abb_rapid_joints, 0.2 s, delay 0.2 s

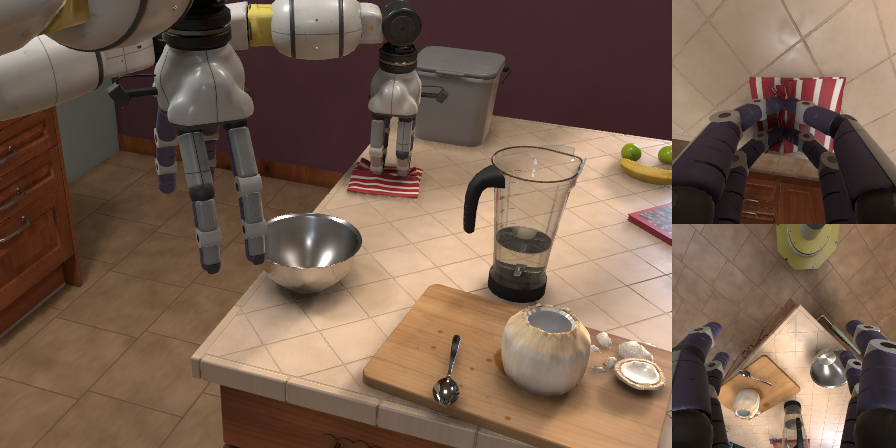R joints 134 13 -107 93 -48 84 138, 571 0 291, 0 0 -100, -39 92 0, 202, tips 29 -117 235, 29 116 235, -29 116 235, -29 -116 235. L joints 96 42 -97 40 -87 92 -103, 892 728 31, 0 3 -100, -20 -98 -3, 0, tips 29 12 235, 29 -13 236, -29 -12 235, -29 11 235. Torso joints 582. Camera 722 -990 816, 2 88 -48, 100 -1 2
T_ROB_R: MoveAbsJ [133.7,13.2,-107.2,93.1,-47.8,84.2,138.3], vmax, fine, tool0;
T_ROB_R: g_MoveTo 201.7;
T_ROB_R: Set_thumb [29.5,-116.6,234.7];
T_ROB_R: Set_index [29.5,116.4,234.7];
T_ROB_R: Set_middle [-29.5,116.4,234.7];
T_ROB_R: Set_ring [-29.5,-116.4,234.7];
T_ROB_L: MoveAbsJ [96.3,41.9,-96.8,40.5,-86.7,91.7,-103.1], vmax, fine, tool0;
T_ROB_L: g_MoveTo 0.0;
T_ROB_L: Set_thumb [29.5,11.9,235.2];
T_ROB_L: Set_index [29.5,-13.1,235.9];
T_ROB_L: Set_middle [-29.5,-12.3,235.3];
T_ROB_L: Set_ring [-29.5,10.8,235.2];
Set_torso [582.0];

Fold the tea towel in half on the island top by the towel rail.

T_ROB_R: MoveAbsJ [133.7,13.1,-107.3,93.1,-47.9,84.2,138.3], vmax, fine, tool0;
T_ROB_L: MoveAbsJ [98.7,43.0,-99.6,45.9,-87.4,91.1,-99.0], vmax, fine, tool0;
T_ROB_L: g_MoveTo 0.2;
T_ROB_L: Set_thumb [29.5,0.0,230.0];
T_ROB_L: Set_index [29.5,5.0,228.6];
T_ROB_L: Set_middle [-29.5,3.3,228.7];
T_ROB_L: Set_ring [-29.5,-4.6,228.4];
Set_torso [582.9];
